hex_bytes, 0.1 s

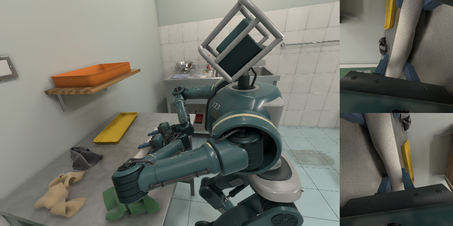R -147 472 721, -90 34 26, -32 -94 10, 28. L -176 470 606, -91 33 26, 32 94 -10, 42. Base. Camera 1330, -4 42 91, 99 10 0

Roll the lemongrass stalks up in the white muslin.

800800800800800800C4C7FC7FD7BC8008008009F1800800800
